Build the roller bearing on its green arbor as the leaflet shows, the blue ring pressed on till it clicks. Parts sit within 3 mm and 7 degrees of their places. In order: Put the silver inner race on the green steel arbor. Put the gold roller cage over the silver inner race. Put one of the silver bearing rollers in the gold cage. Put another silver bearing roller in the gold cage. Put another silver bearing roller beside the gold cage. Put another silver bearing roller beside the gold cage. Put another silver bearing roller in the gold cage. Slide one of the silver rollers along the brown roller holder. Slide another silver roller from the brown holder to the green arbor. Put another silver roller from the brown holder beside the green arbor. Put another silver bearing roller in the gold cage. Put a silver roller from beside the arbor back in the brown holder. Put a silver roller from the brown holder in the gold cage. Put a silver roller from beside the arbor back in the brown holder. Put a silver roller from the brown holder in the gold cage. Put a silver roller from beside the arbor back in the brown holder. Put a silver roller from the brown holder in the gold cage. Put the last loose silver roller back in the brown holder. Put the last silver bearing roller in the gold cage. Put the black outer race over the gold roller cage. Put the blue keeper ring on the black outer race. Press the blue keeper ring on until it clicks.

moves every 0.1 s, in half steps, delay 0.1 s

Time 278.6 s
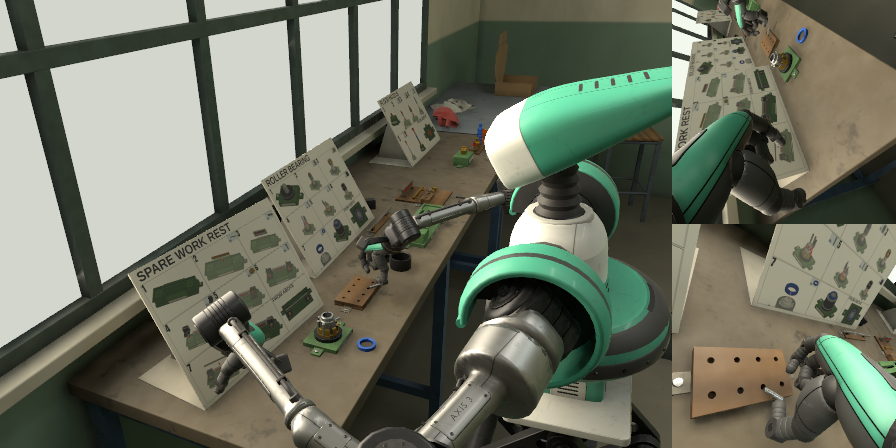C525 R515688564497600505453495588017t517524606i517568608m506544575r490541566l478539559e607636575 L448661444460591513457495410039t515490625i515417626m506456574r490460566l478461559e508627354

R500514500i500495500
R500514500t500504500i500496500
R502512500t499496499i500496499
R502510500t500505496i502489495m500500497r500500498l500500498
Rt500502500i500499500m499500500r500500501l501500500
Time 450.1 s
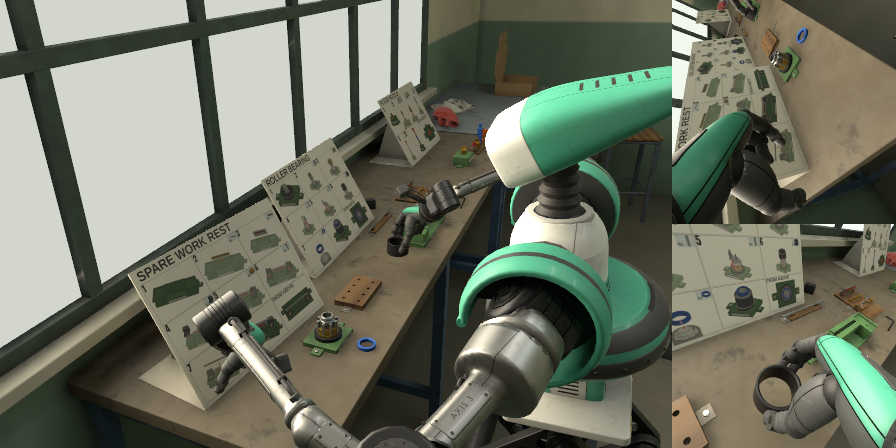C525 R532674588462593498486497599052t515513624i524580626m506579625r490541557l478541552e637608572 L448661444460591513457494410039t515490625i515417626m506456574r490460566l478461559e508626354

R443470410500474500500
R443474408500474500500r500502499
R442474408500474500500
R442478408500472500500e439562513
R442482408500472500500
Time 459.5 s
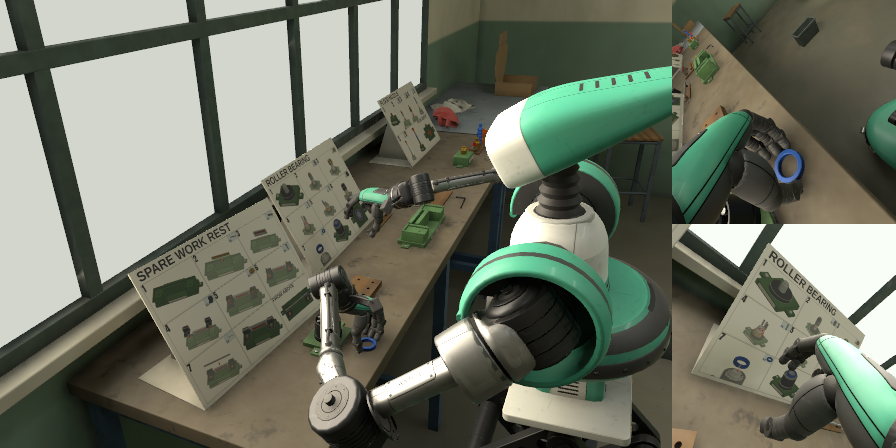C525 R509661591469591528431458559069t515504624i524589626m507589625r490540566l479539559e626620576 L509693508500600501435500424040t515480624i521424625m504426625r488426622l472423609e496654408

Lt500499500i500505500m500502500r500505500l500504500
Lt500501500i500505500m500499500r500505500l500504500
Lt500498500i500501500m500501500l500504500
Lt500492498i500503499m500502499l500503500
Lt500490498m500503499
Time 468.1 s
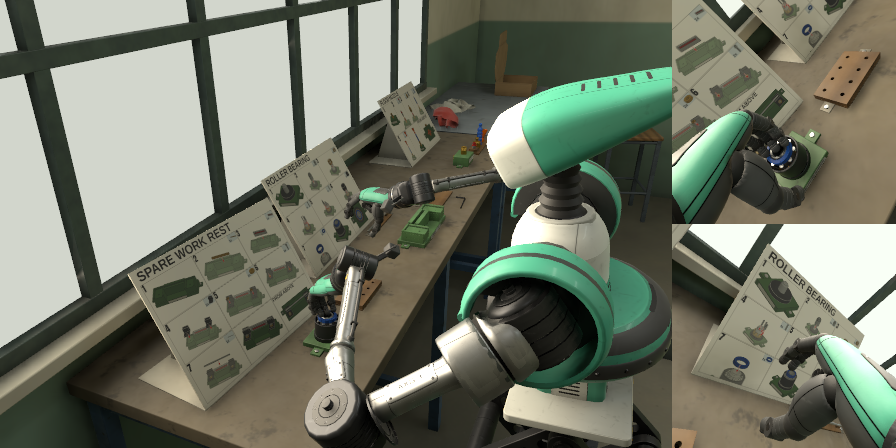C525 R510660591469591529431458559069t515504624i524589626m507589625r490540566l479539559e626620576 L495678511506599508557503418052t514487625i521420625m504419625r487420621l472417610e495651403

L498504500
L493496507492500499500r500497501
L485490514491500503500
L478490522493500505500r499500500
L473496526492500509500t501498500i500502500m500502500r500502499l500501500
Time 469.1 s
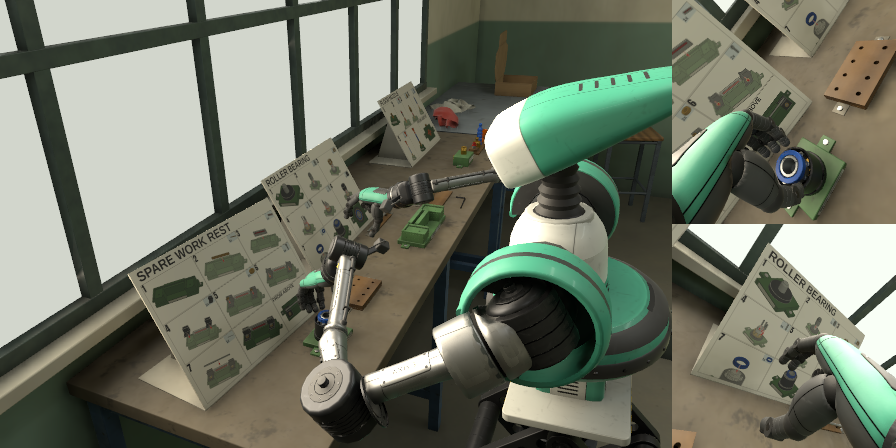C525 R509660592469591528431458559069t515504624i524589626m507589625r490540566l479539559e626620576 L488679516501600500557500418050t515485625i521420626m504421625r488420622l472418610e494649412

hold
hold
Lt500497500i500503500m500503500r500503500l500501500
Lt500495500i500506500m500505500r500505500l500503500
Lt500495500i500506500m500505500r500505500l500503500
Lt500495500i500506500m500505500r500505500l500504500
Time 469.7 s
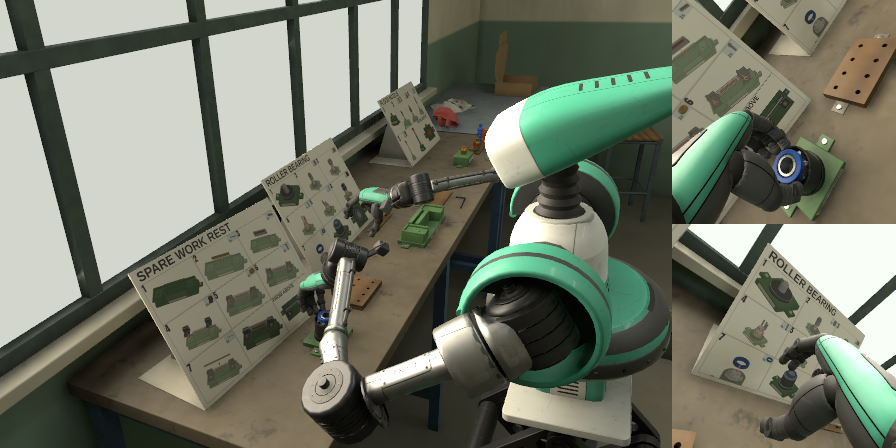C525 R509660592469591528431458559069t515504624i524589626m507589625r490540566l479539559e626620576 L488680516501600500557500418041t515481625i521426626m504424626r488425622l472421610e494649412

Lt500496500i500507500m501500500r500505500l500504500
Lt500499499i499502499m500501499r500506500l500505500
Lt500494499i499504499m500502499l500507500
Lt500492498i499505498m500503499
Li500505499
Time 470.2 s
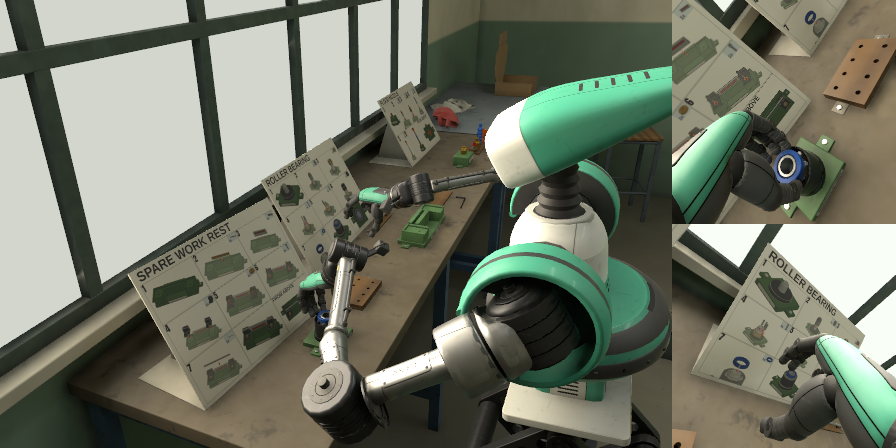C525 R509660592469591528431458559069t515504624i524589626m507589625r490540566l479539559e626620576 L488680516501600500557500418039t515480624i521427626m504424625r488432622l472430610e494649412

hold
hold
L500500498t501493499i500506499
hold
L500498500m500503500
Lt500496499i499505499m500501500
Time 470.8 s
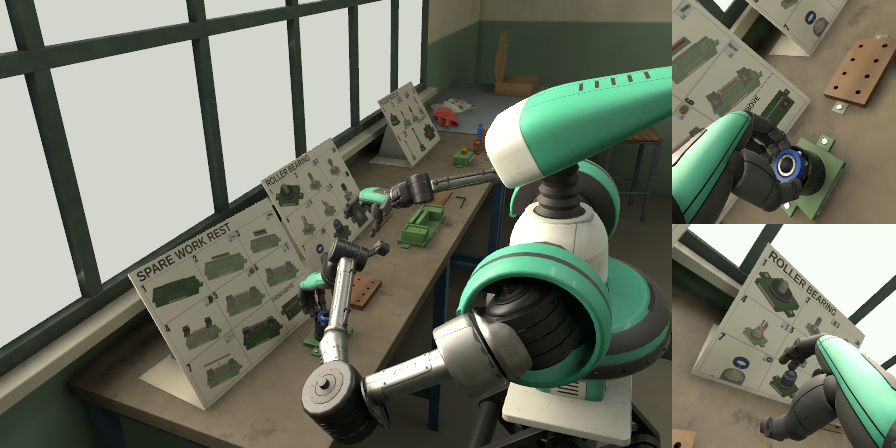C525 R509660592469591528431458559069t515504624i524589626m507589625r490540566l479539559e626620576 L488680516501600500557500418037t515479624i521427625m504426625r488432622l472430610e494649412

Lt500498500
Lt500497500
Lt500495500
Lt500496499i500503500
hold
hold
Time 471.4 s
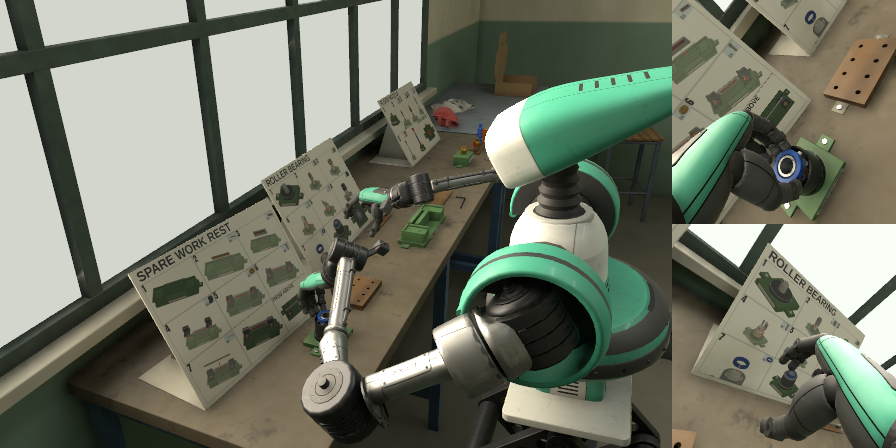C525 R509660592469591528431458559069t515504624i524589626m507589625r490540566l479539559e626620576 L488679516501600500557500418037t515480624i521428625m504427625r488432622l472430610e494649412

Lt500497500i500502500m500499500
Lt500499500i500501500m500499500
Lt500501500i500499500r500499500l500499500
Lt500501500i500499500m500499500r500498500l500498500
Lt500502500i500498500m500498500r500497500l500497500
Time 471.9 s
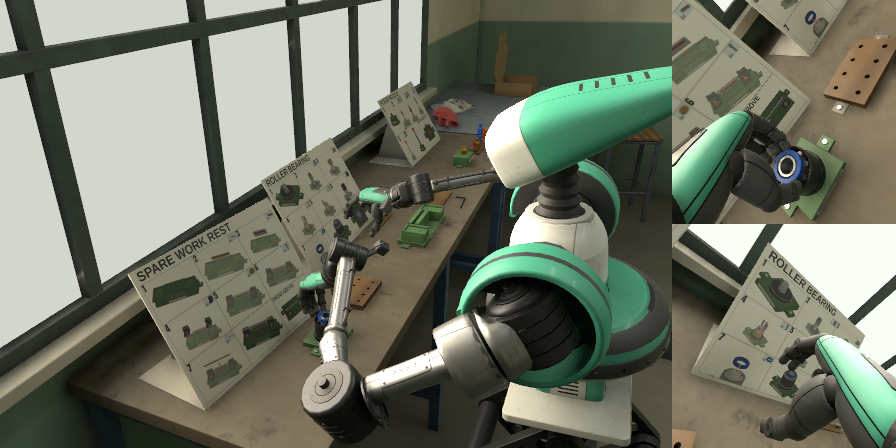C525 R509660592469591528431458559069t515504624i524589626m507589625r490540566l479539559e626620576 L488679516501600500557500418040t515481624i521427626m504426625r488431622l472429610e494649412

Lt500503500i500497500m500497500r500497500l500497500
Lt500505500i500493500m500494500r500493500l500493500
Lm500496500r500490500l501490500
hold
hold
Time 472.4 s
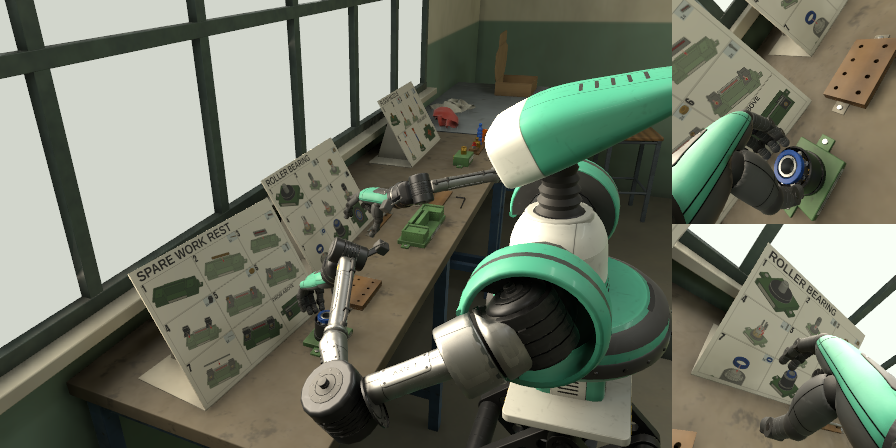C525 R509660592469591528431458559069t515504624i524589626m507589625r490540566l479539559e626620576 L488679516501600500557500418051t514486624i521420626m504420625r488421622l472419610e494649412

L502496498
L502484498e494488501
L498470498
L492458488500500502500
L487454473501500504500
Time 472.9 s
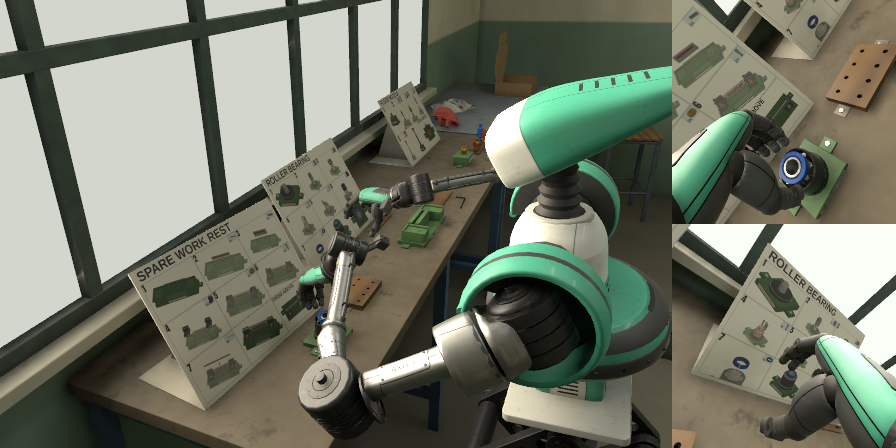C525 R509660592469591528431458559069t515504624i524589626m507589625r490540566l479539559e626620576 L488674515500600500557500418052t514486624i521420626m504420625r488419622l473418610e492646411

L472464444503500509500
L459478421504500513500
L454486408505500515500
L454488408505500515500
L454488408503500515500e517476397
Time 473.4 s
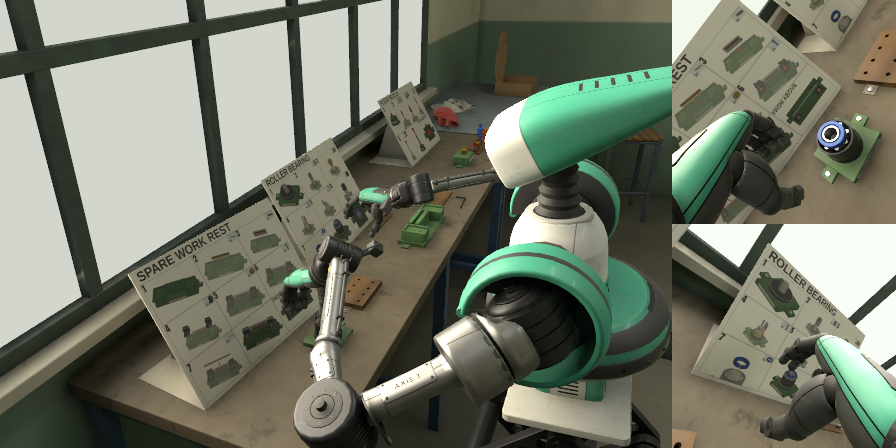C525 R509660591469591528431458559069t515504624i524589626m507589625r490540566l479539559e626620576 L477668496489599505556510418052t515486624i521420626m504420625r488419622l473418610e493644390

L453488410503500515500e523468398
L451488410503500515500
L453488410504500513500
L453488410504500513500
L451488410505500515500
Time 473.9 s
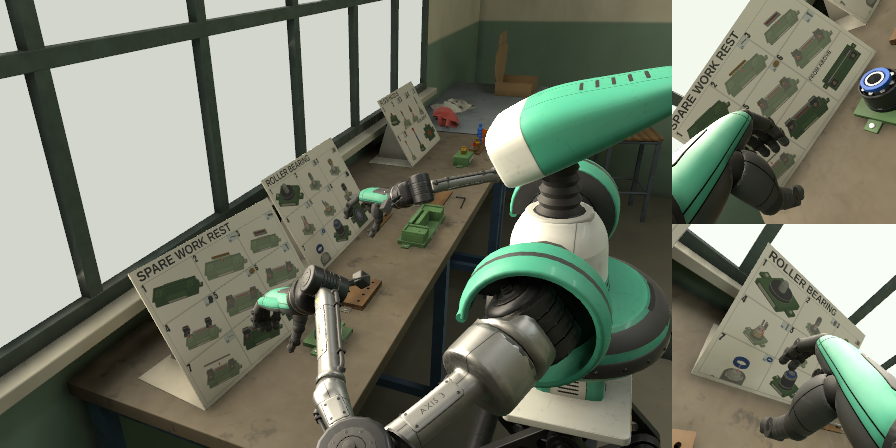C525 R509660592469591528431458559069t515504624i524589626m507589625r490540566l479539559e626620576 L465665474477597508555520419052t515486624i521420626m504420625r488419622l473418610e499637369

L454488408505500515500
L453488410503500515500
L455488413504500513500
L456490419504500513500
L466492439504500509500
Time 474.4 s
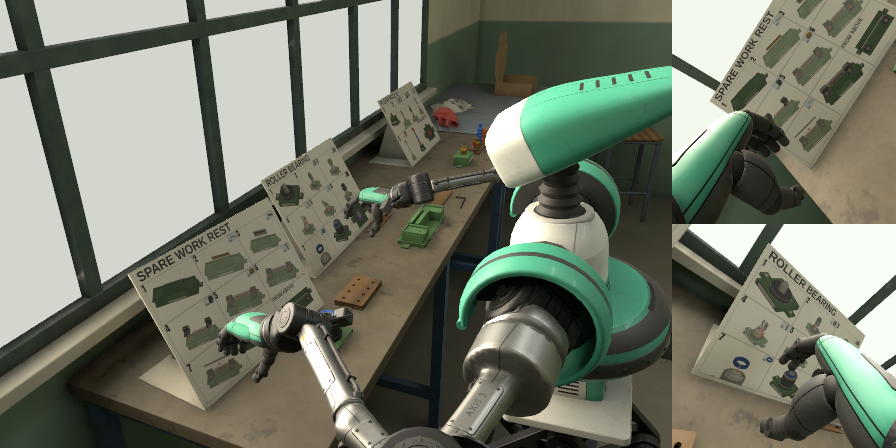C525 R509660592469591528431458559069t515504624i524589626m507589625r490540566l479539559e626620576 L452661451464592512551531420052t515486624i521420626m504420625r488419622l473418610e513621348

L479494460503500507500
L489496480
hold
hold
hold
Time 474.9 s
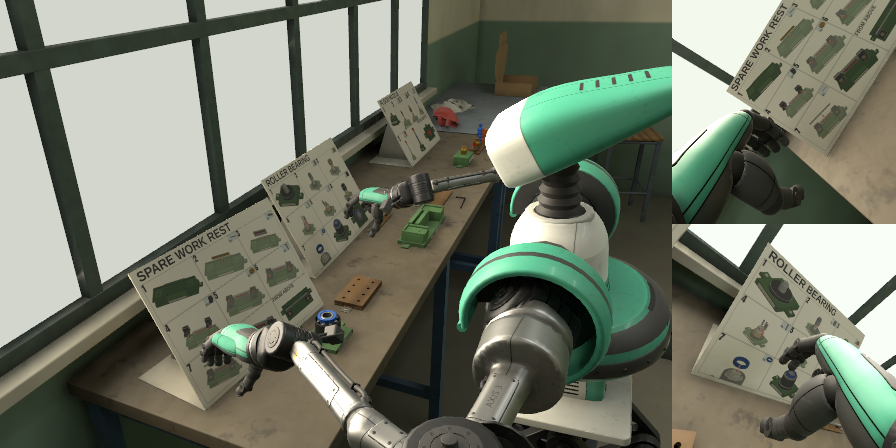C525 R509660592469591528431458559069t515504624i524589626m507589625r490540566l479539559e626620576 L448660444460591514550534420052t515486624i521420626m504420625r488419622l473418610e520613343

hold
hold
hold
hold
hold
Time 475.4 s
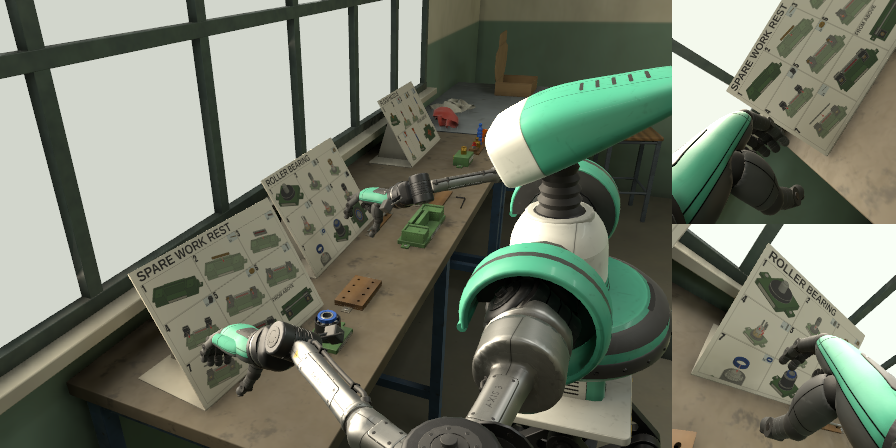C525 R509660592469591528431458559069t515504624i524589626m507589625r490540566l479539559e626620576 L448660444460591514550534420052t515486624i521420626m504420625r488419622l473418610e520614343

hold
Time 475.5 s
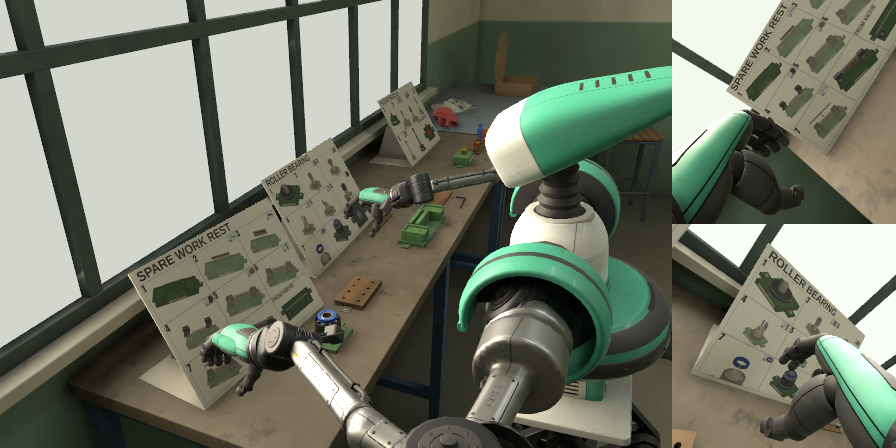C525 R509660592469591528431458559069t515504624i524589626m507589625r490540566l479539559e626620576 L448660444460591514550534420052t515486624i521420626m504420625r488419622l473418610e520614343

hold
hold
hold
hold
L500500500
done
